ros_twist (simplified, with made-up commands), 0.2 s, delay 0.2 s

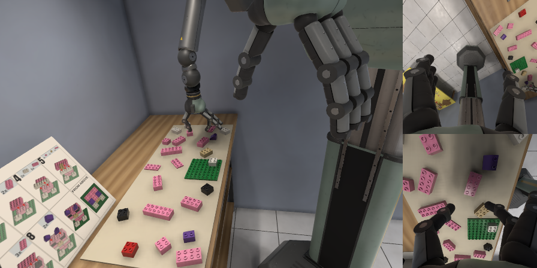R 164 -567 102, -1 0 -100, -70 72 0, 57, tips 0 -39 145, 23 102 129, 0 37 146, -23 102 129. L 440 51 453, 0 0 -100, 0 -100 0, 126, tips 0 76 145, 23 -74 147, 0 -74 147, -23 -74 147. Base. Camera 673 204 555, -50 -73 -46, -79 60 -11

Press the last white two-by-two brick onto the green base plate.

right_twist: {linear: {x: -0.078, y: -0.221, z: -0.003}, angular: {x: 0.02, y: 0.02, z: 0.07}}
right_gripper: {position: 0.058}
right_thumb: {thumb_x: 0.000, thumb_y: 0.000, thumb_z: 0.000}
right_index: {index_x: 0.000, index_y: 0.000, index_z: 0.000}
right_middle: {middle_x: 0.000, middle_y: 0.000, middle_z: 0.000}
right_ring: {ring_x: 0.000, ring_y: 0.000, ring_z: 0.000}
left_twist: {linear: {x: 0.000, y: 0.000, z: 0.000}, angular: {x: 0.00, y: 0.00, z: 0.00}}
left_gripper: {position: 0.126}
left_thumb: {thumb_x: 0.000, thumb_y: 0.000, thumb_z: 0.000}
left_index: {index_x: 0.000, index_y: 0.000, index_z: 0.000}
left_middle: {middle_x: 0.000, middle_y: 0.000, middle_z: 0.000}
left_ring: {ring_x: 0.000, ring_y: 0.000, ring_z: 0.000}
cmd_vel: {linear: {x: 0.000, y: 0.000}, angular: {z: 0.00}}
